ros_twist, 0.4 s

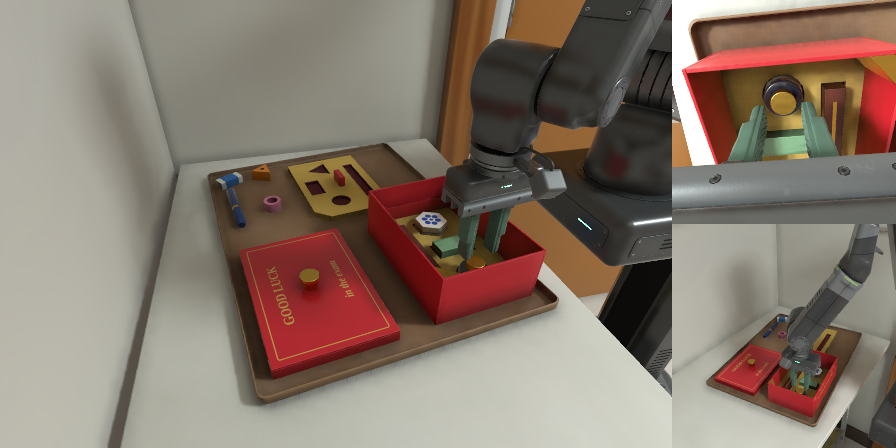R 403 129 76, 0 0 -100, 99 16 0, 32. Base. Camera 670 538 433, -14 -81 -58, -98 18 -2

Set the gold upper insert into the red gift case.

twist: {linear: {x: 0.062, y: -0.143, z: 0.063}, angular: {x: 0.00, y: 0.00, z: 0.00}}
gripper: {position: 0.028}
cmd_vel: {linear: {x: 0.000, y: 0.000}, angular: {z: 0.000}}
